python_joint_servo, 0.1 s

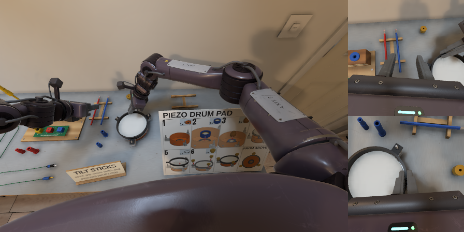R joints 77 4 -93 60 -55 12 -130, 533 150 869, -5 54 -84, 99 12 1, 4. L joints 52 86 -63 124 -40 -20 -81, 516 295 959, 65 -18 -74, -28 -96 -1, 44. Torso joints 729. Base. Camera 124 -7 1426, 53 -8 -85, -14 -99 0
right.servo_j([1.352, 0.062, -1.622, 1.047, -0.960, 0.212, -2.275])
right.gripper.move(0.004)
left.servo_j([0.905, 1.503, -1.103, 2.159, -0.690, -0.353, -1.414])
left.gripper.move(0.044)
torso.move(0.729)
base.move(0.000, 0.000, 0.000)

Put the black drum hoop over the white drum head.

right.servo_j([1.351, 0.059, -1.623, 1.043, -0.961, 0.215, -2.275])
right.gripper.move(0.020)
